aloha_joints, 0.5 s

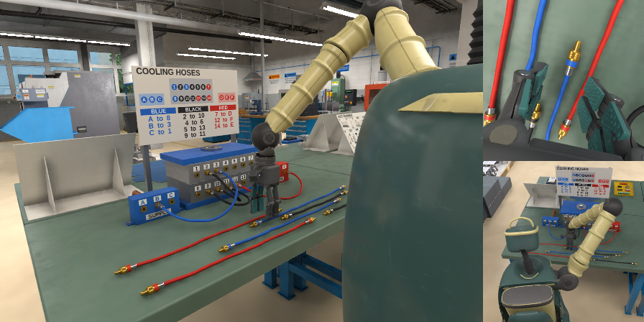R joints 155 36 11 132 -60 -41 -31, 541 -280 46, 1 4 -100, 98 -21 0, 52. Torso joints 549. Base. Camera 73 458 391, 59 -78 -21, -80 -59 -3
[2.697, 0.623, 0.191, 2.307, -1.048, -0.716, -0.544, 0.47, 0.549, 0.000, 0.000, 0.000]

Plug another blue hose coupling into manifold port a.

[2.638, 0.611, 0.179, 2.304, -1.097, -0.667, -0.506, 0.23, 0.548, 0.000, 0.000, 0.000]
